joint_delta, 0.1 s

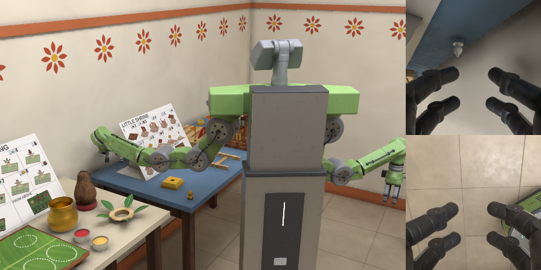R joints 75 -28 85 53 124 143 -98, 182 -563 -23, 0 0 -100, -84 54 0, 30, tips 19 -23 147, 18 23 147, -18 23 146, -18 -23 146. L joints 67 34 33 41 80 -100 -122, 502 719 105, 82 0 -57, 0 100 0, 30, tips 19 23 147, 18 -23 146, -18 -23 146, -18 22 146. Torso joints 498. Base. Camera -1466 321 895, 94 -3 -34, -3 -100 0

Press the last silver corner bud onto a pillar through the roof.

R500500500500500500500501t500500500i500501500m500500500r500500500 L483553438451521501424500i500500500m500500500r500500500 B500500500
